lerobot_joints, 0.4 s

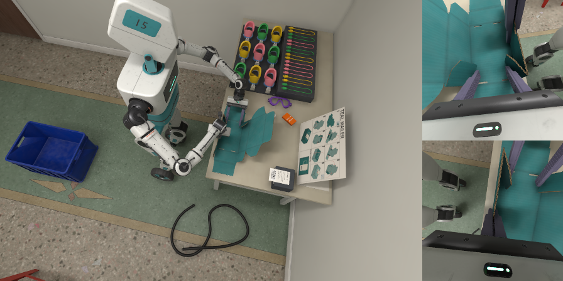R joints 57 27 -78 99 66 -76 -24, 416 -26 798, -1 26 -96, 100 3 0, 3. L joints 41 35 -52 86 79 -70 -55, 484 85 802, 2 -57 -82, -100 -3 0, 75. Torso joints 386. Base. Camera 491 -687 2159, -8 41 -91, 97 24 2
{"right_j1.pos": 56.6, "right_j2.pos": 27.3, "right_j3.pos": -77.9, "right_j4.pos": 98.7, "right_j5.pos": 66.4, "right_j6.pos": -76.1, "right_j7.pos": -24.2, "right_grip.pos": 2, "left_j1.pos": 41.1, "left_j2.pos": 34.6, "left_j3.pos": -52.2, "left_j4.pos": 86.4, "left_j5.pos": 79.3, "left_j6.pos": -70.1, "left_j7.pos": -55.0, "left_grip.pos": 59, "t1.pos": 385.7, "forward.pos": 0.0, "left.pos": 0.0, "turn_left.pos": 0.0}

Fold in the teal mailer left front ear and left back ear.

{"right_j1.pos": 56.6, "right_j2.pos": 27.3, "right_j3.pos": -77.9, "right_j4.pos": 98.6, "right_j5.pos": 66.5, "right_j6.pos": -76.1, "right_j7.pos": -24.2, "right_grip.pos": 0, "left_j1.pos": 41.2, "left_j2.pos": 34.5, "left_j3.pos": -52.2, "left_j4.pos": 86.2, "left_j5.pos": 79.5, "left_j6.pos": -70.1, "left_j7.pos": -55.2, "left_grip.pos": 43, "t1.pos": 385.7, "forward.pos": 0.0, "left.pos": 0.0, "turn_left.pos": 0.0}
